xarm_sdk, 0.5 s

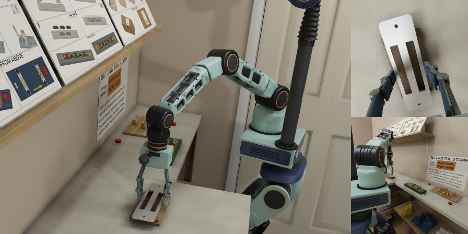R 257 601 870, 0 0 -100, 98 20 0, 71. Base. Camera -293 1864 1665, 34 -87 -35, -91 -40 10
arm.set_servo_cartesian([257.3, 601.0, 870.1, -180.0, 0.1, 101.8])
arm.set_gripper_position(438)
base.move(0.0, 0.0, 0.0)

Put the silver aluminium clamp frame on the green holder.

arm.set_servo_cartesian([284.8, 530.2, 914.7, -180.0, 0.1, 101.8])
arm.set_gripper_position(380)
base.move(-0.1, -0.2, 0.0)
